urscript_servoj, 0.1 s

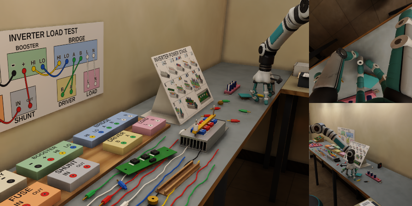R joints 54 70 59 0 51 -58, 464 -552 19, 0 0 -100, 100 8 0, 28, tips 0 -22 147, 112 -37 130, 13 18 147, -13 18 146, -113 -37 129. Torso joints 745. Base. Camera 168 1255 523, 43 -85 -30, -89 -46 5
servoj([0.9398, 1.2189, 1.0348, -0.0005, 0.8886, -1.0184])
rq_move(210)
set_thumb([0.000, -0.022, 0.147])
set_index([0.112, -0.037, 0.130])
set_middle([0.013, 0.018, 0.147])
set_ring([-0.013, 0.018, 0.146])
set_little([-0.113, -0.037, 0.129])
set_torso([0.745])
set_base([0.000, 0.000, 0.0000])

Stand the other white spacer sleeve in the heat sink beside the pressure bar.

servoj([0.9394, 1.2168, 1.0373, -0.0005, 0.8865, -1.0179])
rq_move(211)
set_thumb([0.000, -0.021, 0.147])
set_index([0.113, -0.037, 0.129])
set_middle([0.012, 0.017, 0.147])
set_ring([-0.012, 0.017, 0.146])
set_base([0.000, 0.000, -0.0001])
